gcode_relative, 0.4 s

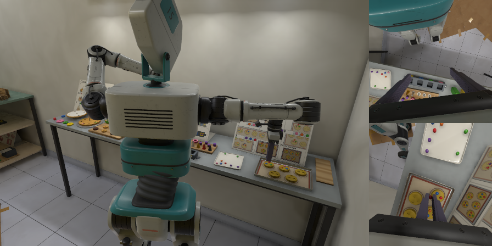R 319 -541 68, 0 0 -100, 99 -17 0, 11. L 300 41 244, 0 0 -100, 0 100 0, 128. Base. Camera -758 -193 688, 92 9 -38, 10 -99 1

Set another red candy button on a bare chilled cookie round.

T1 G91 G1 X-20.3 Y-90.1 Z-2.3 A0.2 B0.1 C3.4 S9.3
